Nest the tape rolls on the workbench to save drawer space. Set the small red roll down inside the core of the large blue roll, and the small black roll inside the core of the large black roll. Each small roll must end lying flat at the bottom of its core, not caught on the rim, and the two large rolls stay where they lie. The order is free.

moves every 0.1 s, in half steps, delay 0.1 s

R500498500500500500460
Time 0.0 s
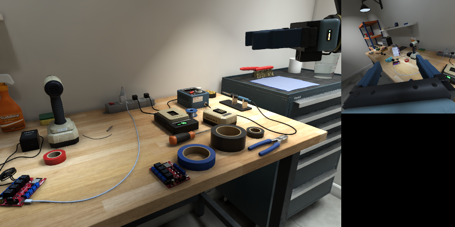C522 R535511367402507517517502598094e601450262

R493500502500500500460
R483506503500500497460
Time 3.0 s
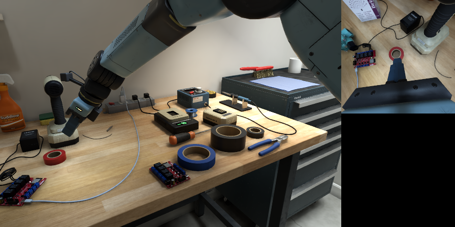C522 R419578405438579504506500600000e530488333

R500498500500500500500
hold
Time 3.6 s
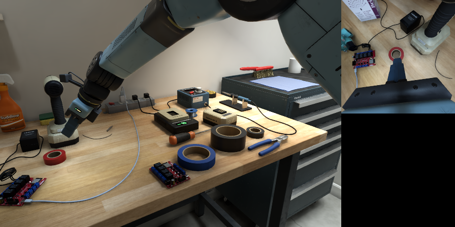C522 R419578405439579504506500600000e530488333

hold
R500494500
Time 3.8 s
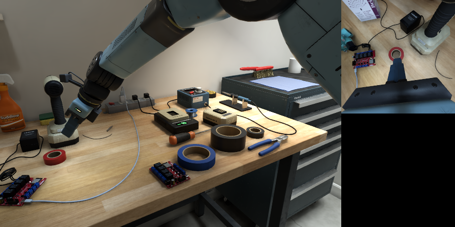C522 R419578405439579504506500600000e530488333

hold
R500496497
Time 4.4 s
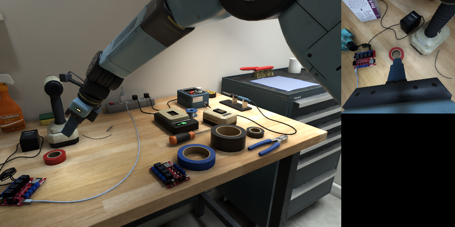C522 R419578405438579504506500600000e530488333

R486512498500500494500
R477524495500500489500
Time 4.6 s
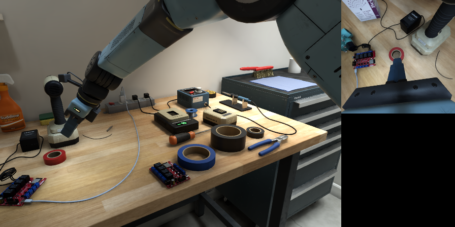C522 R418579405440580504506500600000e529489333

R467534494499500483500
R462540494498500482500
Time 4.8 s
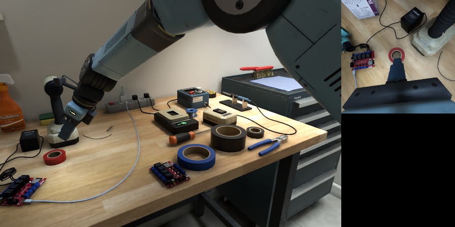C522 R415582404443582503506500600000e525491332

R462540494498500482500
R467534494499500483500
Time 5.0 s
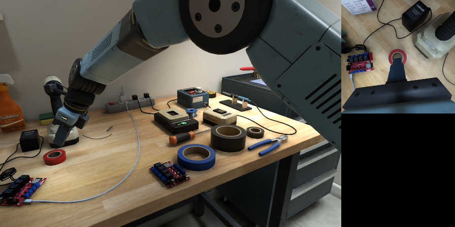C522 R411586404449586503506501600000e519497331

R471530492500500486500
R483524498501502487500
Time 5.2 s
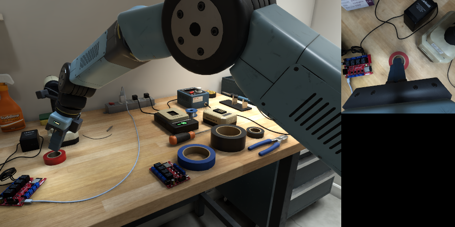C522 R408590403455589502506500600000e514503331

R493522499500500486500
R506510500500500486500
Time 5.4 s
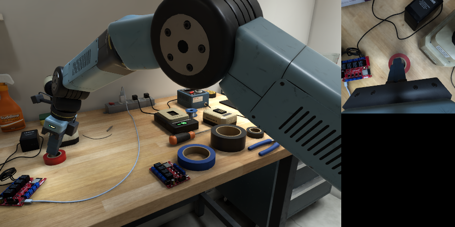C522 R406593403459591503507500600000e510507330

R517506499498500487500
R531498496
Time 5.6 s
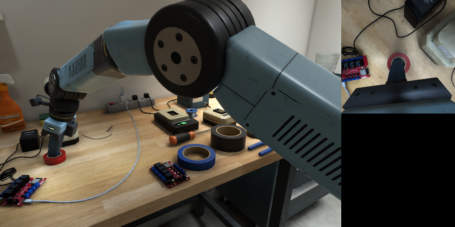C522 R407594403464593502506500600000e508510330

R538500497500500494500
R530498498501500484500
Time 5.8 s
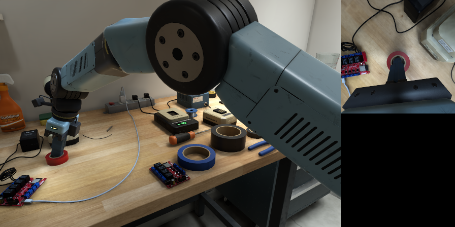C522 R411595403466594502506500600000e508508330

R514504497499500472500
R504508498497500465500
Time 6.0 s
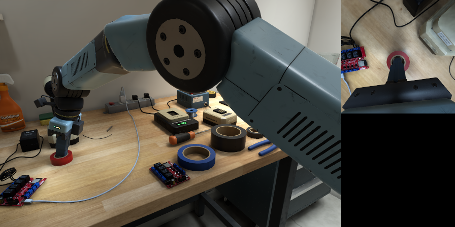C522 R413595403473596502506500600000e509507329

R503510500497500465500
R501514499499500469500
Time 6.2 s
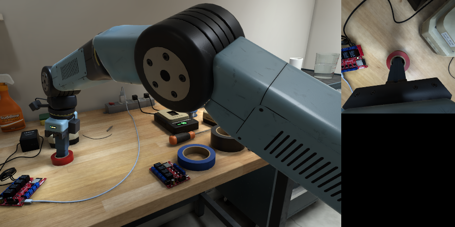C522 R414595403482598501506500600000e504514329

R501512499498500476510
R499508499498500487508
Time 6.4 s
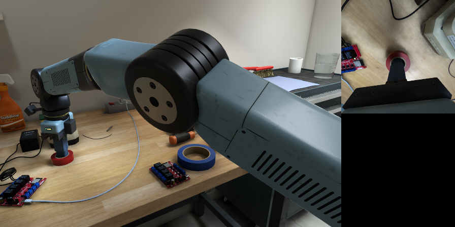C522 R414597403496600500506500600000e500522330

R500502500
R500502500
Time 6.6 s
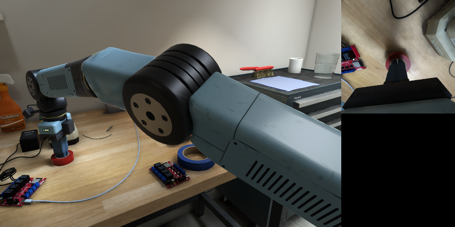C522 R414598403500600500506500600004e499527332

hold
hold
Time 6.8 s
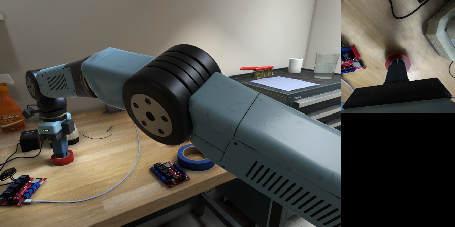C522 R414598403500600500506500600004e499527332

hold
hold
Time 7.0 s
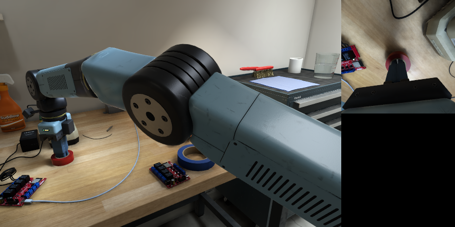C522 R414598403500600500506500600004e499527332

R501488499
R503472500
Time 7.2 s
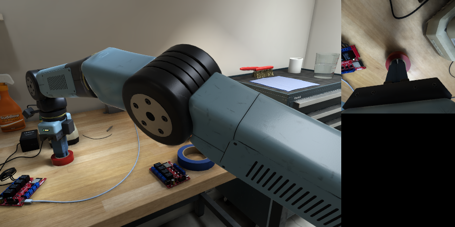C522 R414598403500600500506500600004e499527332

R504440498
R508420500
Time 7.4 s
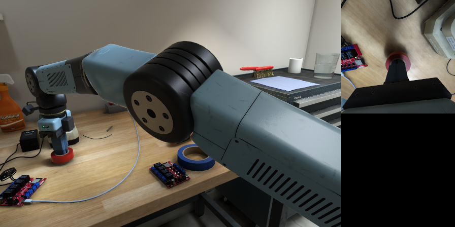C522 R414594403500600500506500600004e499526332

R527410498502500507500
R548418498500500514500
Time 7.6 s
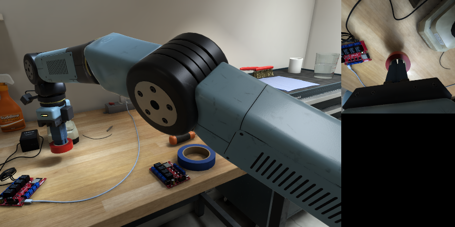C522 R416585403499600500506500600004e501523332

R569438496502500521500
R579470497502500524500
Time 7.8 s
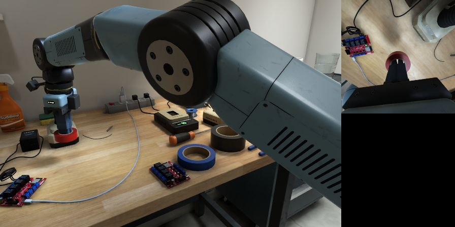C522 R422577403492600500506500600004e506512328

R589482496501500528500e585384465
R596484497501500531500
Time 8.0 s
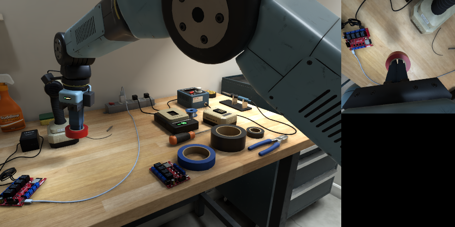C522 R431575402483599501506500600004e514498324

R606484498502502530500
R610488496502502527500
